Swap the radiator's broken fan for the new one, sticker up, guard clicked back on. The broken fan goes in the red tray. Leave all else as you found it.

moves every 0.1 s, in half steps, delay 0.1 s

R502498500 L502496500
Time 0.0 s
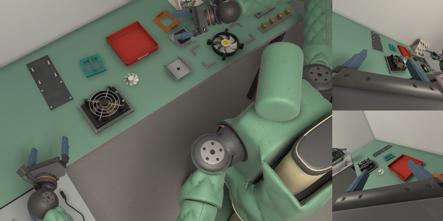C563 R507781487404528491493509599110e668791551 L404784365489524597591462519110e496793223

E490500
E465500
R504496499 E431500
E401500
E386500
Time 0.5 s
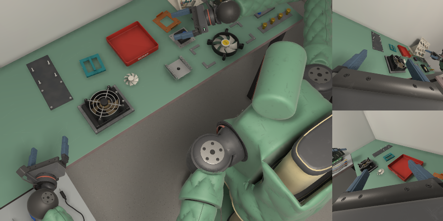C563 R507780487405528491493509599110e668791551 L404784365489524597591462519110e496793223

E392500
E416500
hold
hold
hold
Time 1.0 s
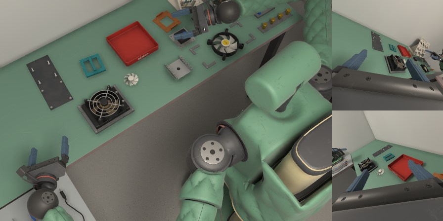C563 R507780487405528491493509599110e668791551 L404784365489524597591462519110e496793223

hold
R503498500
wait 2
B498499501
B490494505
B478487512
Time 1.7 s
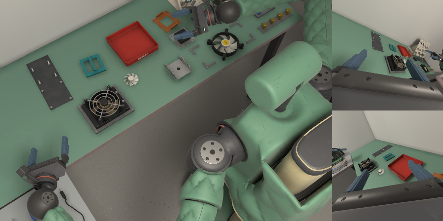C563 R507781487405528490493510599110e668791551 L404784365489524597591462519110e498793222

B465480519
B455474524
B449470527
B448470528
B450471527
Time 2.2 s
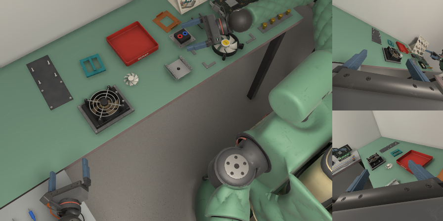C563 R522780469405528483485509598110e677791546 L428783339482523595589463526110e536793203

B456474524
B466480519
B478488512
hold
hold
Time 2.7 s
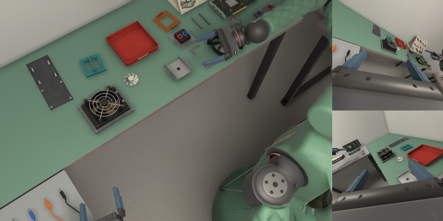C563 R533780456407528477479509597110e682791543 L449784320475524594587462532110e559793193

hold
hold
hold
hold
hold
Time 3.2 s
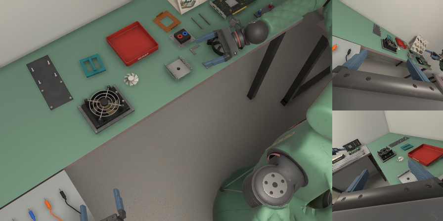C563 R533781456407528477479509597110e682791543 L448784320475524594587462532110e561793192

hold
R495498497497500497460 L501498507499502501460
R486500494496502493460 L498500515497502503460
R470504487495504486460 L493504531493504504460
R453506480491506478465 L488508543490508507460
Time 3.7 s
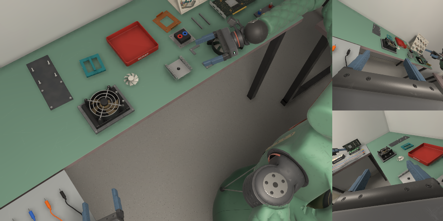C563 R531781455408530477479511597091e680790543 L448784321476524594587463532084e559792193

R436508477486508472500 L481510560488512508460
R428510473485510468500 L479512570485512508460
R426510472486512467500 L479514575484512509471e405464526
R428508471488514465500 L480512577484514509500e401472530
R428508471488514465500 L480512574485514511500e400478536
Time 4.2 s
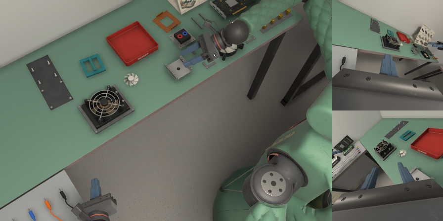C563 R514784449416550479491526596056e653783542 L443788337483534592592472527000e540784197

R428510471486514467500 L479514572487514509500
R429506472488516468500 L479508572487514509500
R429510472490518468500 L480512577485516508500
R429508472492518467500 L480512574485516508500
R429506472492520467500 L479512572487516509500
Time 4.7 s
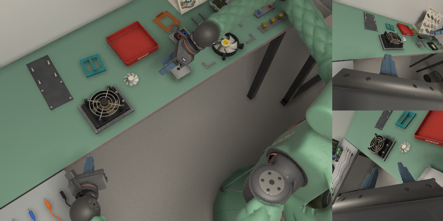C563 R492788441434573483517536592056e617771532 L435793359494546588597483515000e511778210

R429504472493520468500 L479512572487516509500e407504561
R429506472495522470500 L479512572488516508500
R429506472495522470500 L479514575488516508500
R429508472495522470500 L479516572488516508500
R431510473497524470500e401476422 L479518572488516508500
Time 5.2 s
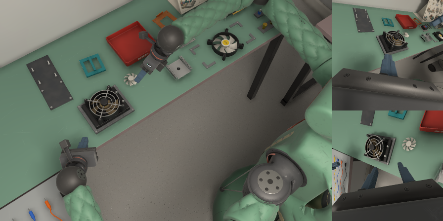C563 R475790434454588488542533585056e596765520 L430797376502555583600491503000e493779222

R429514472500524470500e404476417 L479522572488518508500
R431520473500524470500e404486411 L480528571488518508500
R433526474500524470500e405496405 L481532568488518508500
R435530475502526472500e410502403 L481536566488518508500
R438532475503524473500e415506399 L484538560490518507500
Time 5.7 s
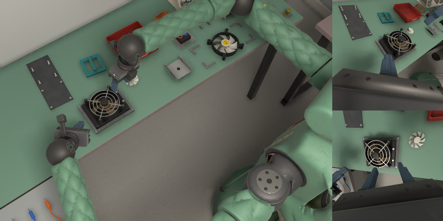C563 R456795427478597494566519573056e573759500 L423805395511564576599497488000e475780241

R446532479504522475500 L486536553491516505500
R457526482505518479500 L489530542494514505500
R472518487504514486500 L494520529496510504500
R485510492502508493500 L498510518497506503500
R495502497501504499500 L502502509
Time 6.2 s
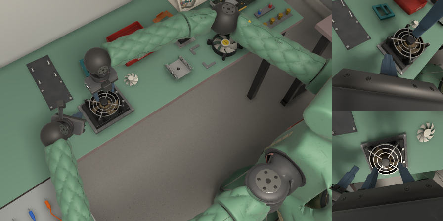C563 R442804422499600499580501559056e556760479 L419814407519570569597500474000e464783256

hold
hold
R503498500500500500500
R503498500
hold
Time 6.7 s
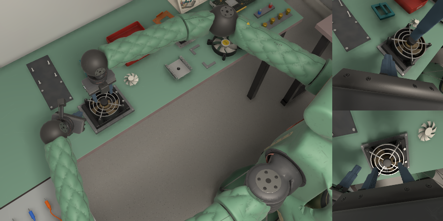C563 R441804422500600500582500558056e555760477 L419815408519571568596500473000e464783257

hold
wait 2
R504494499 L503494500
L504492499
R504494499
L504494499
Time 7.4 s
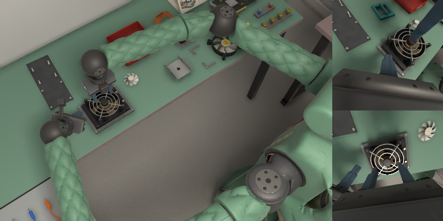C563 R441804422500600500582500558056e555760477 L419815408519571568596500473000e464783257

hold
hold
R504504499500500500494 L507506502
R504512499 L512516505
R504526499 L516528509
R501534499500498500500 L519534512500498500500
